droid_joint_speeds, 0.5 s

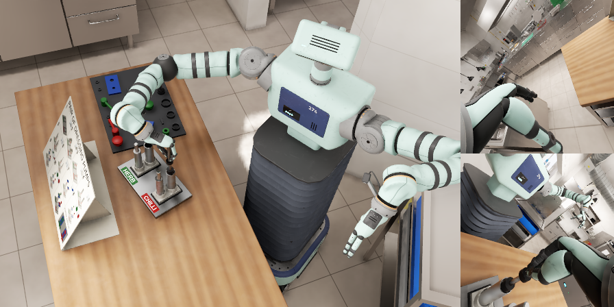R joints 61 67 -40 82 -87 114 62, 462 -257 221, -5 22 -98, -34 91 22, 0, tips 14 31 104, 18 38 104, 2 44 107. L joints 16 114 12 113 125 -81 56, 418 375 366, 0 0 -100, -100 0 0, 81, tips 13 10 103, 18 -89 104, 3 -90 105. Torso joints 287. Base. Camera 1137 425 1544, -49 -33 -81, -62 78 6

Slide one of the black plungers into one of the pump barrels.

[-0.03, -0.01, -0.01, 0.00, 0.00, -0.03, -0.01, 1.00, 0.000, -0.003, 0.002, 0.000, 0.002, 0.002, 0.000, 0.000, 0.000, -0.01, 0.01, 0.00, 0.00, 0.00, 0.02, -0.01, 0.00, 0.000, 0.000, 0.000, 0.000, 0.000, 0.000, 0.000, 0.000, 0.000, 0.000, 0.000, 0.000, 0.000]
